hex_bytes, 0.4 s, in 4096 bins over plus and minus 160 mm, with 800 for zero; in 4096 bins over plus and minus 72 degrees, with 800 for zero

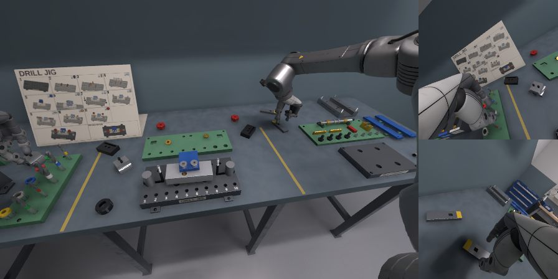R 341 415 616, 0 100 0, 93 0 36, 24, tips 14 23 134, 16 78 136, 7 47 80, -11 43 71. L -438 271 258, 0 100 0, 38 0 -93, 6, tips 16 -34 134, 17 -67 135, 7 -47 80, -11 -43 71. Base. Head -9 41. Camera 464, 0 66 75, 100 0 0

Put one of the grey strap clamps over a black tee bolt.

8138059807EE80680FC5F800800800800800800800800800800800800800800800800800800F04800800800800800800800800800800800800800800800800800
